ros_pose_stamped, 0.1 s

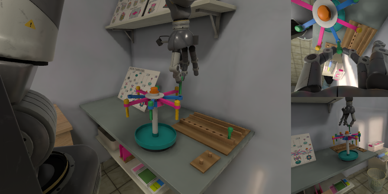R 409 -401 318, 4 -5 -100, 73 -68 6, 14, tips 0 -20 175, 30 108 170, 0 17 177, -30 97 176. Base. Camera -177 -198 444, 94 -9 -33, -11 -99 -4
pose: {position: {x: 0.4092, y: -0.4006, z: 0.3175}, orientation: {x: 0.916, y: 0.399, z: 0.008, w: 0.031}}
gripper: {position: 0.0139}
thumb: {thumb_x: 0.0000, thumb_y: -0.0200, thumb_z: 0.1747}
index: {index_x: 0.0303, index_y: 0.1082, index_z: 0.1702}
middle: {middle_x: 0.0000, middle_y: 0.0172, middle_z: 0.1770}
ring: {ring_x: -0.0303, ring_y: 0.0968, ring_z: 0.1759}
base: {forward: 0.0000, left: 0.0000, turn_left: 0.000}

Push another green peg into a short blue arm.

pose: {position: {x: 0.4083, y: -0.4005, z: 0.3144}, orientation: {x: 0.916, y: 0.399, z: 0.009, w: 0.031}}
gripper: {position: 0.0000}
thumb: {thumb_x: 0.0000, thumb_y: 0.0052, thumb_z: 0.1631}
index: {index_x: 0.0303, index_y: 0.1080, index_z: 0.1705}
middle: {middle_x: 0.0000, middle_y: -0.0203, middle_z: 0.1567}
ring: {ring_x: -0.0303, ring_y: 0.0965, ring_z: 0.1761}
base: {forward: -0.0001, left: 0.0000, turn_left: 0.000}
